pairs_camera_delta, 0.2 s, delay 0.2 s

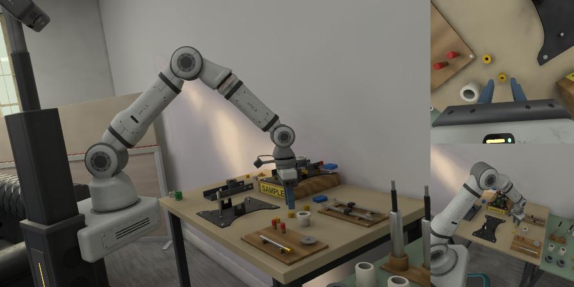R 244 195 1090, 14 98 13, 3 -14 99, 36. Base. Camera 417, -14 -98 -13

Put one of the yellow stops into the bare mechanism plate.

position x=+2 y=+16 z=+2
